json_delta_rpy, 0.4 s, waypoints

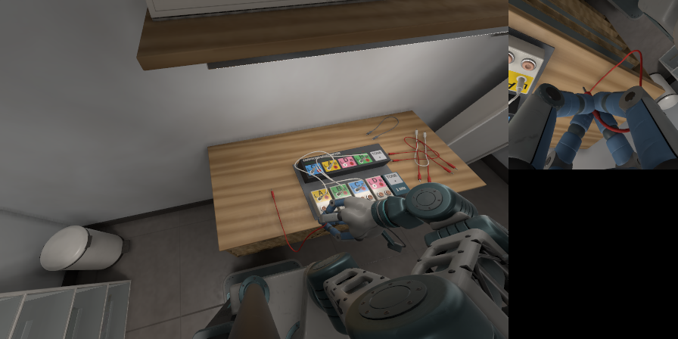R 197 302 165, -37 20 -91, -91 15 40, 4, tips 0 -9 154, 10 0 157, 0 14 157, -12 0 158. Base. Head 78 60. Camera -46 228 695, 10 49 -87, 98 -21 0

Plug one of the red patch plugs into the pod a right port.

{"arm": {"position": {"x": 82.4, "y": 81.8, "z": -6.1}, "rotation": {"roll": -4.6, "pitch": 10.1, "yaw": -13.5}, "grip": 0.00, "thumb": {"thumb_x": 0.0, "thumb_y": 23.7, "thumb_z": -16.9}, "index": {"index_x": -42.9, "index_y": 0.0, "index_z": -38.5}, "middle": {"middle_x": 0.0, "middle_y": -43.4, "middle_z": -37.6}, "ring": {"ring_x": 44.4, "ring_y": 0.0, "ring_z": -39.6}}, "base": {"forward": -0.1, "left": 0.0, "turn_left": 0.0}}
